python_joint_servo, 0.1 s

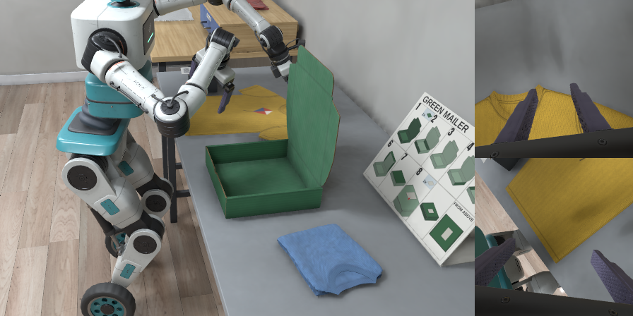R joints 66 43 -53 119 -76 93 24, 337 -72 152, -20 47 -86, 72 -53 -46, 128. L joints 108 6 -126 68 -86 58 74, 658 72 86, 44 9 -89, 19 -98 0, 55. Torso joints 308. Base. Camera 440 -1638 824, 0 87 -50, 100 2 3
right.servo_j([1.146, 0.742, -0.918, 2.076, -1.324, 1.615, 0.424])
right.gripper.move(0.128)
left.servo_j([1.890, 0.096, -2.195, 1.181, -1.502, 1.006, 1.284])
left.gripper.move(0.055)
torso.move(0.308)
base.move(0.000, 0.000, 0.000)

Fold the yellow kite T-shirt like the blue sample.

right.servo_j([1.262, 0.633, -1.045, 2.084, -1.342, 1.606, 0.696])
left.servo_j([1.891, 0.097, -2.195, 1.182, -1.502, 1.006, 1.284])
